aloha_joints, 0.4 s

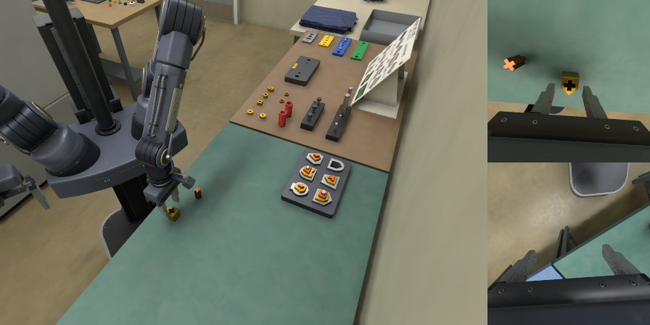R joints -11 1 -11 113 -22 67 9, 352 -273 239, 0 0 -100, 0 100 0, 110. L joints -19 42 7 115 -39 39 -91, 379 51 58, 0 0 -100, 51 -86 0, 46. Torso joints 535. Base. Camera 950 -57 807, -58 38 -72, 55 83 -1
[-0.334, 0.740, 0.121, 2.000, -0.672, 0.672, -1.594, 0.42, -0.194, 0.018, -0.195, 1.975, -0.376, 1.175, 0.150, 1.00, 0.535, 0.000, 0.000, 0.000]

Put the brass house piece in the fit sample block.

[-0.344, 0.794, 0.094, 2.000, -0.704, 0.621, -1.563, 0.06, -0.194, 0.018, -0.195, 1.975, -0.376, 1.175, 0.150, 1.00, 0.535, 0.000, 0.000, 0.000]
